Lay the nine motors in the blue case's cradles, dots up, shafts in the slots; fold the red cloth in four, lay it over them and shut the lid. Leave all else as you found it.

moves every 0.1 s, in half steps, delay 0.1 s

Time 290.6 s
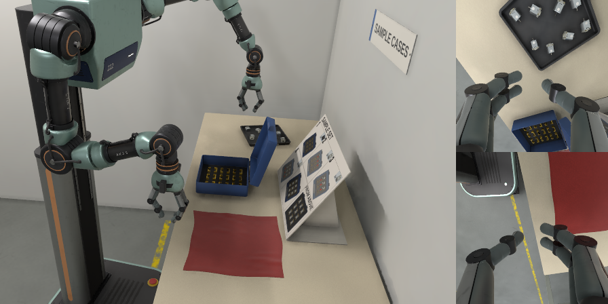C528 R468677486500600500598500480023t500479645i512520647m488520647e393640501 L532667668500600500590500457028t500523646i512478647m488478647e485544663

hold
hold
hold
hold
hold
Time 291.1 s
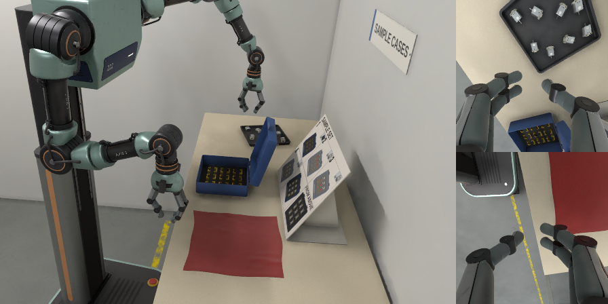C528 R468677485500600500598500480023t500479645i512520647m488520647e393640501 L533668669500600500591500459028t500523646i512478647m488478647e486545662

L496496497
hold
L496496497
hold
hold
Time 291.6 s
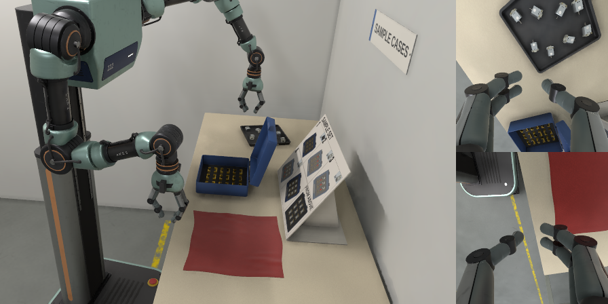C528 R468677486500600500598500480023t500479645i512520647m488520647e393640501 L533668669500600500591500459028t500523646i512478647m488478647e486545663

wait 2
L495496498499498498500
L491496500497496499500
L490494503495496498500
L488494504493494499500
L484494504491492500500
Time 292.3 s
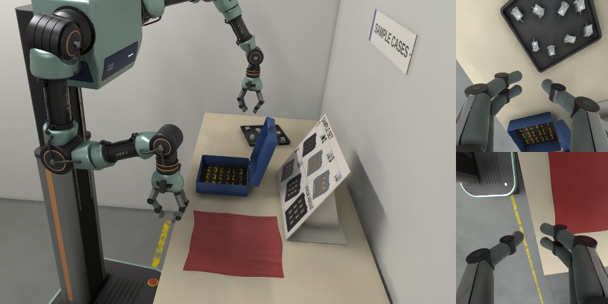C528 R468677486500600500598500480023t500479645i512520647m488520647e393640501 L532668669500600498592499461028t500523646i512478647m488478647e485545664

L481494503491490500500
L480494501488490499500
L478494500486490498500
L477494498483488497500
L473494495481486498500
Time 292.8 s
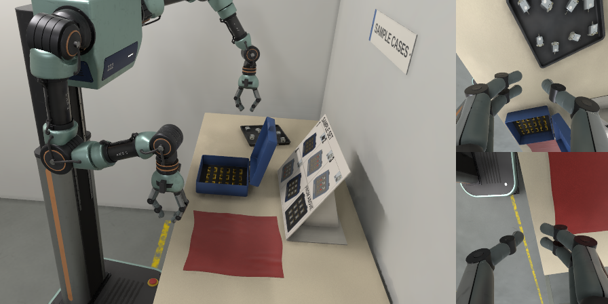C528 R468677486500600500598500480023t500479645i512520647m488520647e393640501 L528667670501599488595495469028t500523646i512478647m488478647e479545671

L474492493479486499500
L473492486476486496500
L478492482475484495500
L484492481474478493500
L495488480471470492500
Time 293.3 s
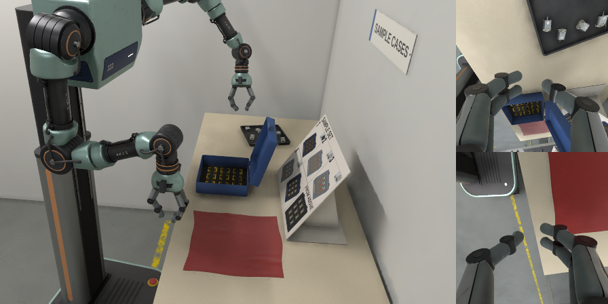C528 R468677486500600500598500480023t500479645i512520647m488520647e393640501 L522666667507595469598487484028t500523646i512478647m488478647e467548681

L513484480470456488500
L533478486469440486500
L554472496464422486500
L565468506460410486500
L568466515455406491500
